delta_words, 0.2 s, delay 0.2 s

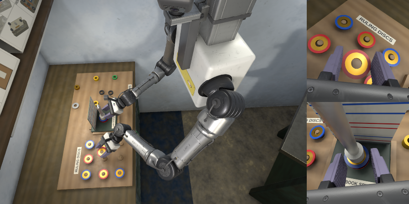R -289 1120 588, -81 53 -27, -32 0 95, 46. L -290 1120 352, -70 53 -47, -56 0 83, 52. Base. Camera 2068, 0 86 51, 100 1 0

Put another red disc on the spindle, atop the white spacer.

R right 21 down 2 away 44 cw 1 open 4 L left 7 up 66 away 60 cw 16 close 5 B500500500
